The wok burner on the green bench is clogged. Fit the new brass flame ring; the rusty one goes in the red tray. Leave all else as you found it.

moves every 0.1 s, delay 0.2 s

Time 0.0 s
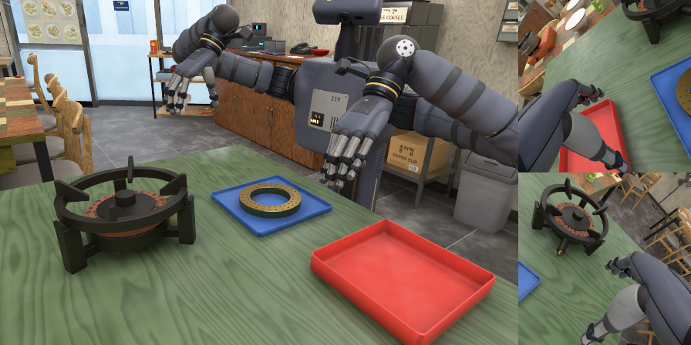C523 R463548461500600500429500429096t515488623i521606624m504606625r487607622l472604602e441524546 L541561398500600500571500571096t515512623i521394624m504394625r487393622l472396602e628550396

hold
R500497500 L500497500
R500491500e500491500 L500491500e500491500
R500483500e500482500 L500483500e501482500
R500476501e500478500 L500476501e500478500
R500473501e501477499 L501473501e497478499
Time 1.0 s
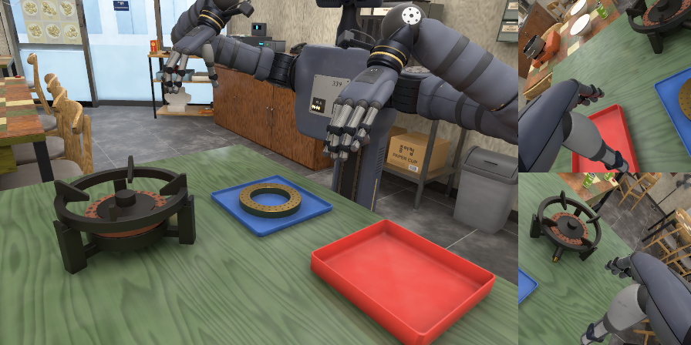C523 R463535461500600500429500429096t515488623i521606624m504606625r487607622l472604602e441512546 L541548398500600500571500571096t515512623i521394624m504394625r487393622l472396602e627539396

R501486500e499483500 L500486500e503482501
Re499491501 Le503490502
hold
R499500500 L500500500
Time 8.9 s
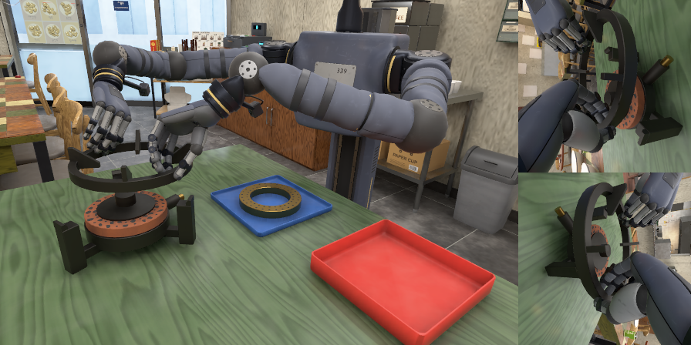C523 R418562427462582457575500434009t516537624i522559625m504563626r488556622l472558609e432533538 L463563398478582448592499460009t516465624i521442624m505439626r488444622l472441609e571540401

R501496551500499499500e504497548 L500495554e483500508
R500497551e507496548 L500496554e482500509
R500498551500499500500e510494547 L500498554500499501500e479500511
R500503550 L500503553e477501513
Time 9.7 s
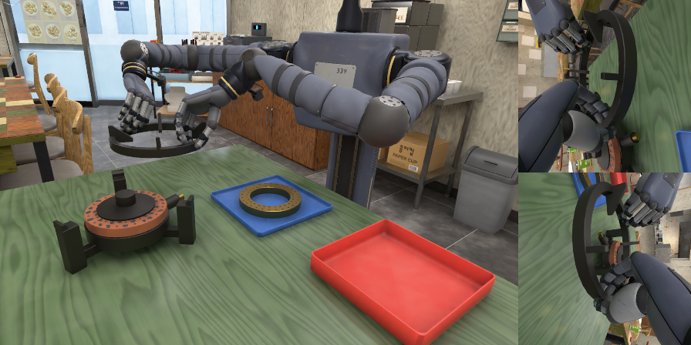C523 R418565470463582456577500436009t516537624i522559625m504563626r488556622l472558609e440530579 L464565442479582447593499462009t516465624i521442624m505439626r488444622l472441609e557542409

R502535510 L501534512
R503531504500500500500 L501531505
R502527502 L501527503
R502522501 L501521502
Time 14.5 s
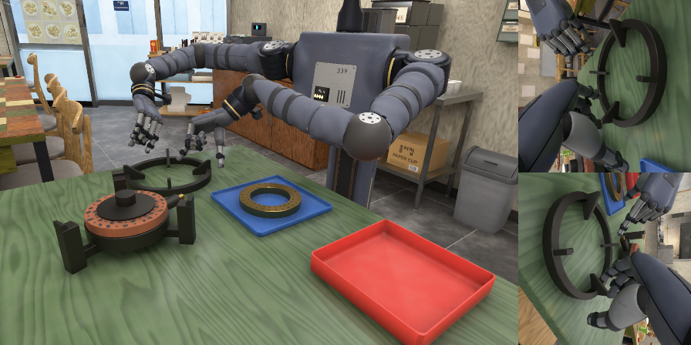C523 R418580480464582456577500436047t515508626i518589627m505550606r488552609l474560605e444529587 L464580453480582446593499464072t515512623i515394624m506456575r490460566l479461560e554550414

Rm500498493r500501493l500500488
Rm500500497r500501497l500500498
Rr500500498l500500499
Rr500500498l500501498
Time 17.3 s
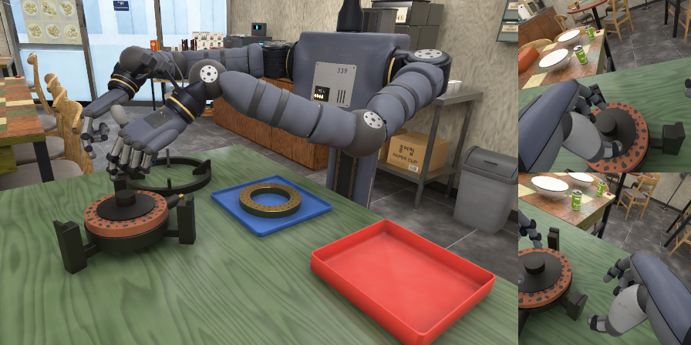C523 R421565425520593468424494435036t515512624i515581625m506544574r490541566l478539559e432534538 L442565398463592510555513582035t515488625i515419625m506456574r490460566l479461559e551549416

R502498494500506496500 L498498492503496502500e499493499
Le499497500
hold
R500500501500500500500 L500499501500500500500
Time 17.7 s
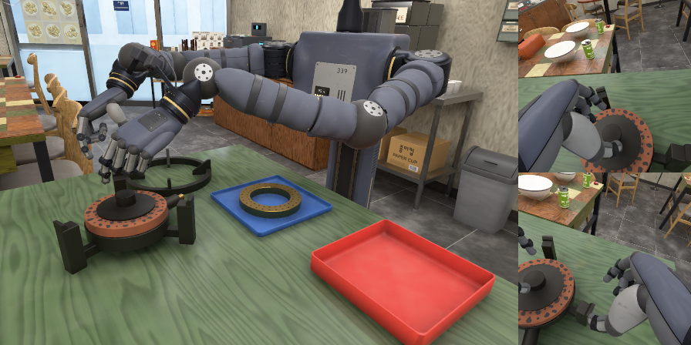C523 R422563421523591465417500445036t515512624i515581625m506544574r490541566l478539559e432533533 L440563394459590512547510588035t515488625i515419625m506456574r490460566l479461559e550544415

hold
R500500500
L501500500
L501503500
L501508500
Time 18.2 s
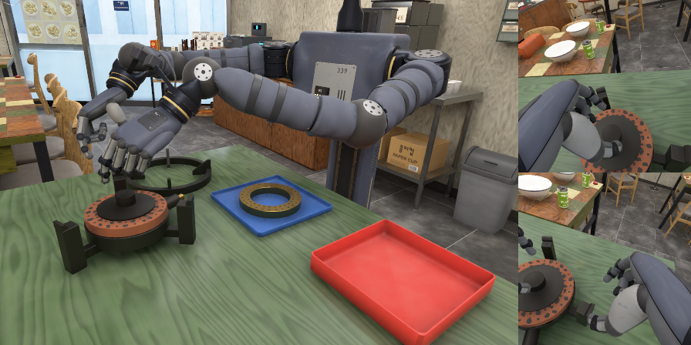C523 R422563422523591465416500445036t515512624i515581625m506544574r490541566l478539559e432533533 L440563394459590513547509588035t515488625i515419625m506456574r490460566l479461559e550544415

L500513500
L500517500
L500517500
L500515500t500499500i500501500
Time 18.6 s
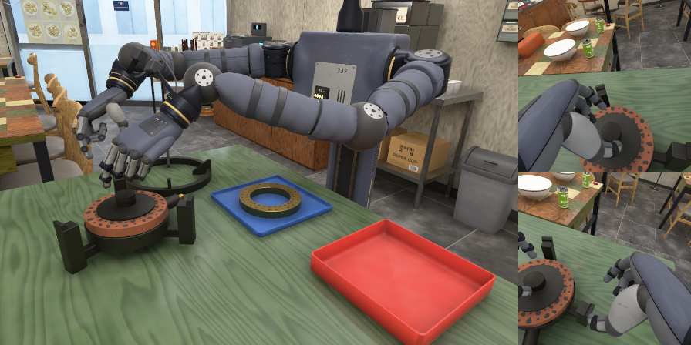C523 R422563422523591465416500445036t515512624i515581625m506544574r490541566l478539559e432533533 L440566394459590513547510588035t515488625i515419625m506456574r490460566l479461559e551546415

L501513500t500491500i500509500
L501510500t500488500i500512500
L500506500t500488500i500512500
Lt500495499i500505499r500500499
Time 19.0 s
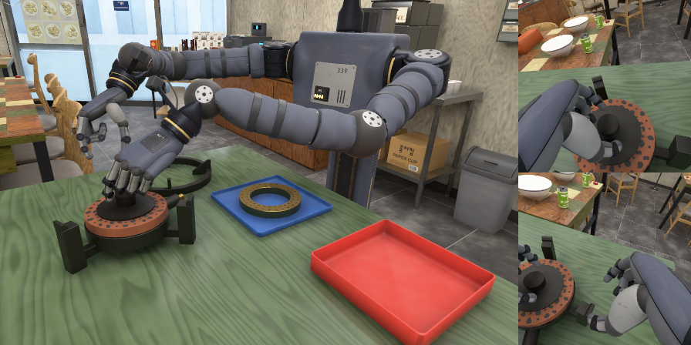C523 R422563422523591465416500445036t515512624i515581625m506544574r490541566l478539559e432533533 L440573394459590513547509588033t515486625i515421625m506456574r490460566l479461559e552550416

Lt500488497i501513497m500500498r500500497l500499498
Lt501478493i503523493m500500497l500500497
Lt501482495i502519495m500500497r500500497
Lt500491498i501511497m500500497r500500497l501500498
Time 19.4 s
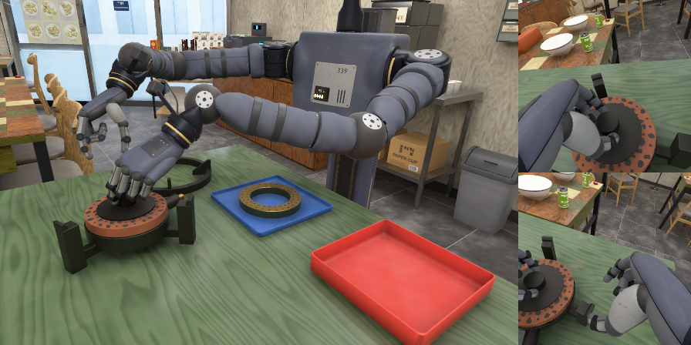C523 R422563422523591465416500445036t515512624i515581625m506544574r490541566l478539559e432533533 L440575394459590513547509588018t516476624i515430625m506456573r490460565l479461558e552550416

Lm500500497r500500497l501499498
Li502512497m500500497r500500497l501499498
Lm500500497r500500497l500500498
hold
L500498500m500500497r500499497l500500498
L500494500t500489497i501513497m500500497l500499498
L501487500t500490498i501512498
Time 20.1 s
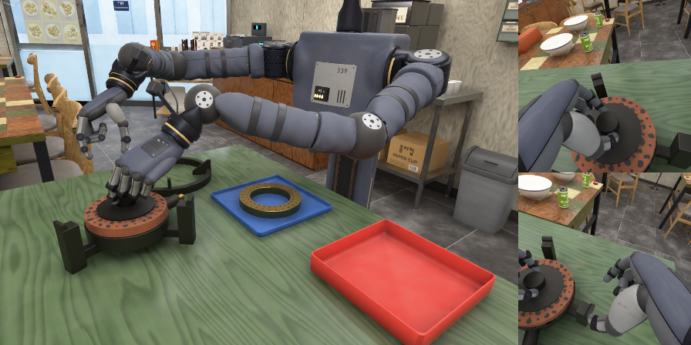C523 R422563422523591465416500445036t515512624i515581625m506544574r490541566l478539559e432533533 L440575394459590513547509588018t516475624i515430625m506456567r491460559l479460554e552550416

L502478499t502486497i502514497m500499498r499499499l500499499
L506474496t503483495i503517495l500499499e503486493
L514479488t501487497i501511497r499499499
L523485478t500490497i501509497r500499499l500499499
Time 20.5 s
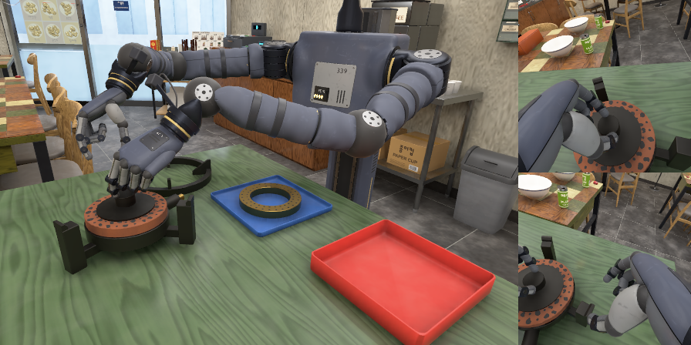C523 R422563422523591465416500445036t515512624i515581625m506544574r490541566l478539559e432533533 L440570394458590512547510588008t515470623i516438624m506456564r490459557l479459552e551548416

L528490473t498510504i498490504m500501511r500501509l501502508
L519495482t499505503i499495503
Lt499509504i498490504
Li499497502m500500502r500500502l500500502
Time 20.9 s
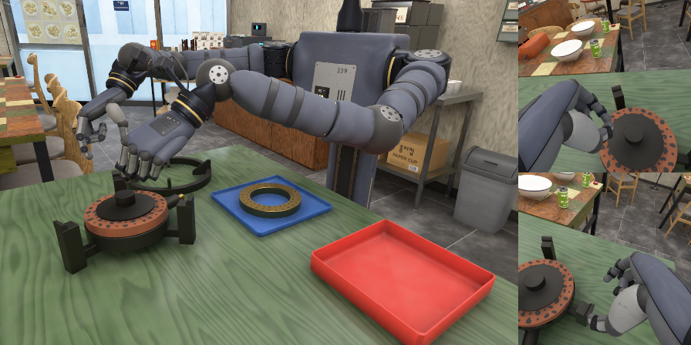C523 R422563422523591465416500445036t515512624i515581625m506544574r490541566l478539559e432533533 L449563385459590512547510588000t516460621i517446622m506456565r490459558l478459552e558546409

L499500501t500506501i499495501m500500501r500500501l500500501
L499500501t500512500i500489500
L498500503t500519500i500482500
L495501505
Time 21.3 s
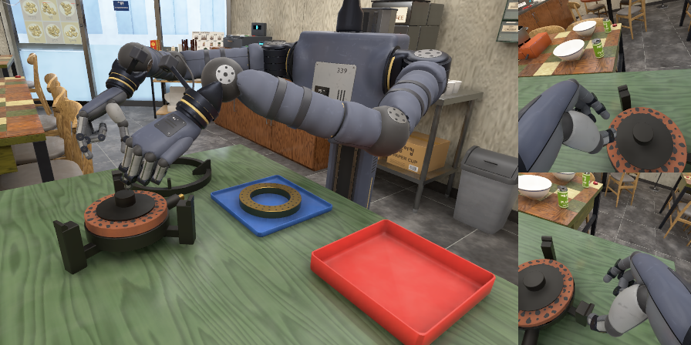C523 R422563422523591465416500445036t515512624i515581625m506544574r490541566l478539559e432533533 L450562384459590513547509588007t515469625i515437626m506456573r490459565l479461559e559546409

L493501507
L492501507
L492502508
L491502509
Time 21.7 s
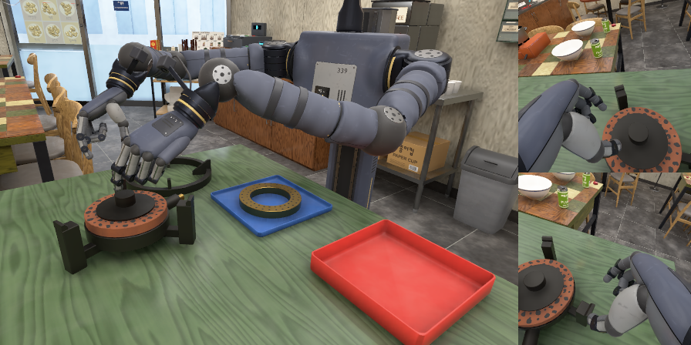C523 R422563422523591465416500445036t515512624i515581625m506544574r490541566l478539559e432533533 L448563386459590513547509588034t515487625i515420626m506456574r490459566l479461560e557546410

L489503510
L489505510
L490507510
L493510508
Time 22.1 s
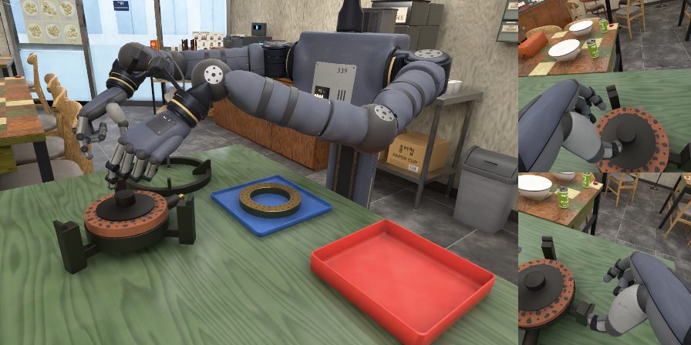C523 R422563422523591465416500445036t515512624i515581625m506544574r490541566l478539559e432533533 L444564390459590513547509588035t515488624i515419626m506456574r490459566l479461560e554546413

L495512505
L498512502
L499512501
L500511501
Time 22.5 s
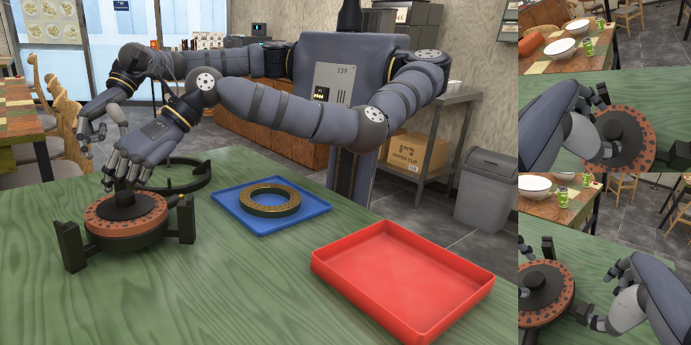C523 R422563422523591465416500445036t515512624i515581625m506544574r490541566l478539559e432533533 L441568393459590513547510588035t515488624i515419626m506456574r490459566l479461560e551547415

L500509500
L501507500
L501507500
L500506500
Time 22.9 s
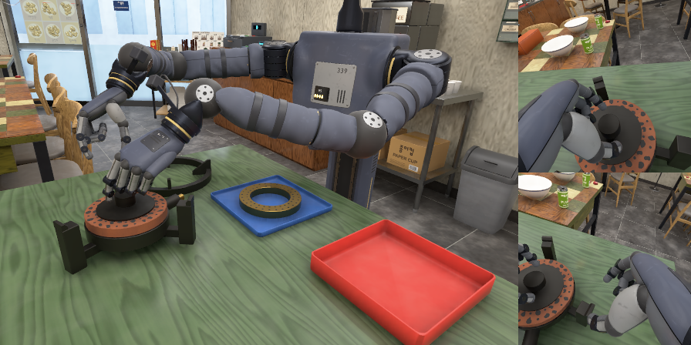C523 R422563422523591465416500445036t515512624i515581625m506544574r490541566l478539559e432533533 L441573394459590513547510588035t515488624i515419626m506456574r490459566l479461560e552550416

L500504500
L500502500
hold
Lt500492500i500506500
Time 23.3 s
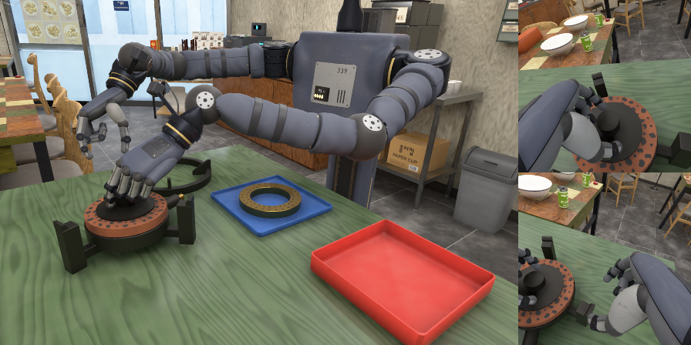C523 R422563422523591465416500445036t515512624i515581625m506544574r490541566l478539559e432533533 L441575394459590513547510588035t515488624i515419626m506456574r490459566l479461560e552551416

Lt500487500i500512500
Li500512500
Lt499488500i500513500
Li500504499
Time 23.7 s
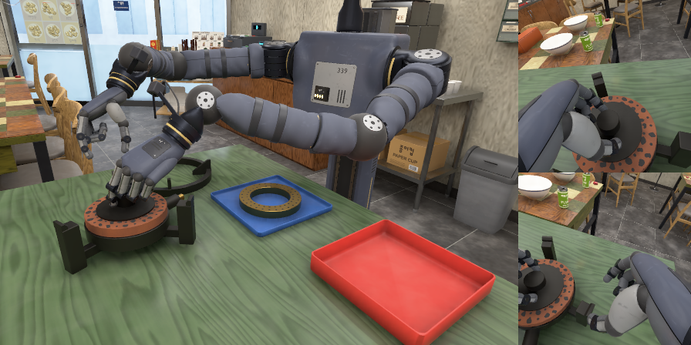C523 R422563422523591465416500445036t515512624i515581625m506544574r490541566l478539559e432533533 L441575394459590513547509588025t516482625i515427626m506456574r490459566l479461560e552551416

Lt499493498i501512497m500500499r500500499l500500499
Lt500482494i503523492m500500497r500500497l500500497
Lt501472489i505533487l501500497
Li505531488m500500497r500500497
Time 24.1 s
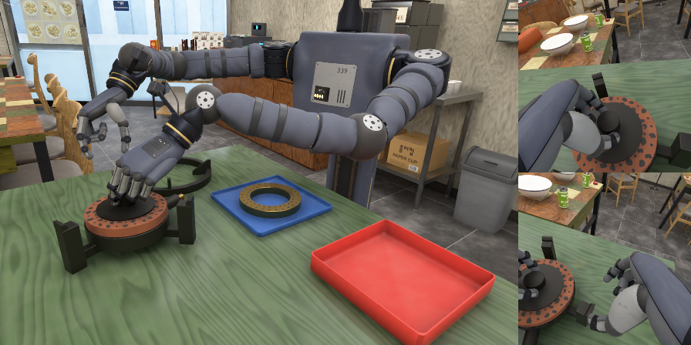C523 R422563422523591465416500445036t515512624i515581625m506544574r490541566l478539559e432533533 L441575394459590513547509588018t517476625i515430626m506456574r490459565l479461559e552551416

Lt501471490i504532488m500500497r500500497l501499497
Lm500500497
Lm500500497r500500497
Lt502471490m500500497r500499497l500500498
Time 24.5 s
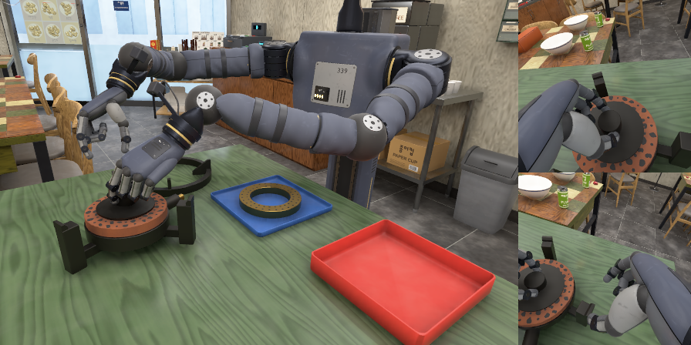C523 R422563422523591465416500445036t515512624i515581625m506544574r490541566l478539559e432533533 L441575394459590513547509588016t517475624i521432626m506456569r490459562l479460556e552551416

L499499500
L499494500t503471490m500500497r500499497l500500498
L500486500
L501477499e500487495
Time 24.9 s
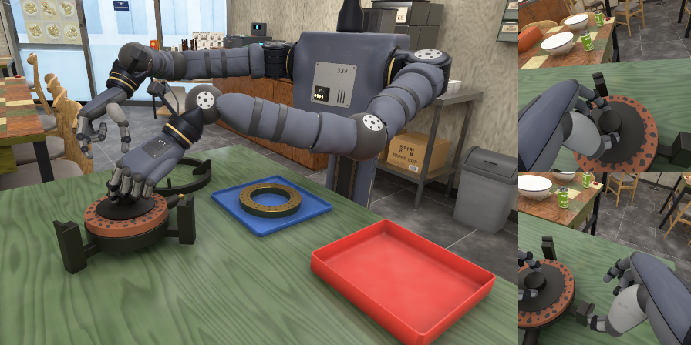C523 R422563422523591465416500445036t515512624i515581625m506544574r490541566l478539559e432533533 L441575393459590513547509588017t517476624i522432626m506456566r490459558l479460553e552551416

L506472495t507470489m500499498r500499499l500499499
L516472486
L525479477t509469489
L532486470
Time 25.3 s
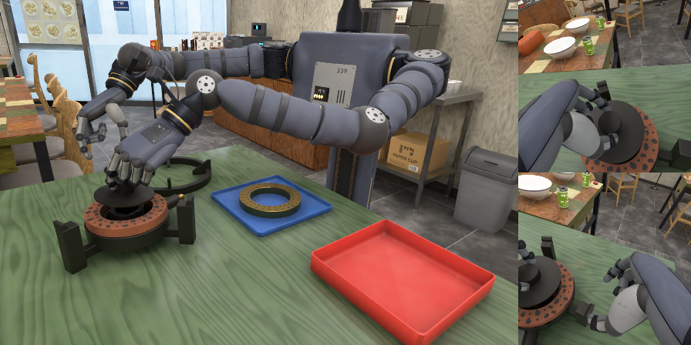C523 R422563422523591465416500445036t515512624i515581625m506544574r490541566l478539559e432533533 L442567392459590513547509588017t515476624i523433626m506456563r490458557l479459552e552547414

L536492467
L538497466
L537503468e532504486
L534512470t507468488r499499499l500499499e530507489
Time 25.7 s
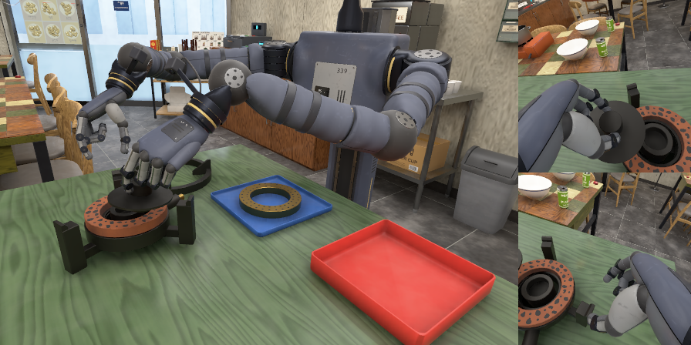C523 R422563421523591465417500445036t515512624i515581625m506544574r490541566l478539559e432533533 L456563378459590512547509588017t518476624i522433626m506455563r490458556l478459551e562547407

L530519474e526511493
L522527480e521513497
L514529487t507468488i498531487
L509529494
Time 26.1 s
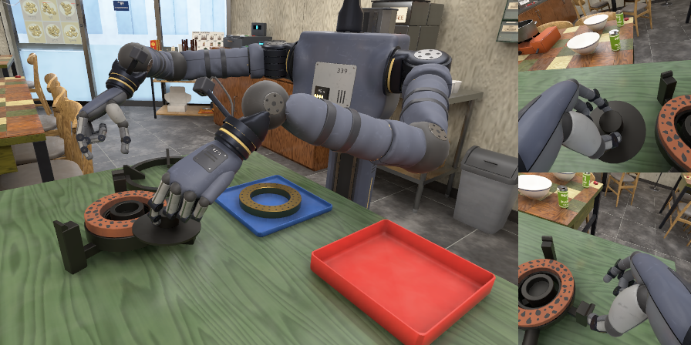C523 R422563421523591465416500445036t515512624i515581625m506544574r490541566l478539559e432533533 L469570364459590513547509588018t519476624i522433626m506455563r490457556l478458551e575551402

L505525497
L502520499t502469489i503527490
L501515500
L501510501t498469489
